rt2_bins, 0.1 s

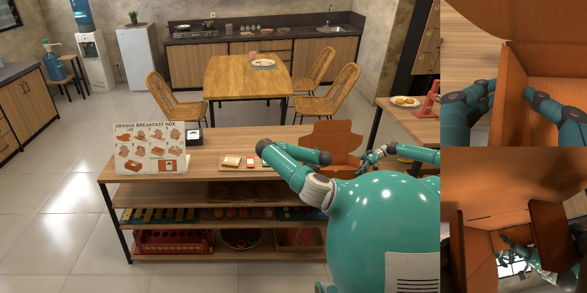R 538 -86 839, -11 89 -44, -99 -5 15, 126, tips 0 -85 139, 12 80 142, -12 85 139. L 566 115 838, 72 3 -69, -1 -100 -4, 27, tips 0 22 144, 12 -22 146, -12 -22 146. Base. Camera -726 520 1813, 84 6 -54, 3 -100 -6

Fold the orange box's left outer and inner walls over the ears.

0 128 128 128 128 128 128 0 128 128 128 128 128 128 128 128 128 128 129 128 118 128 128 228 128 127 128 128 128 128 128 129 128 128 128 128
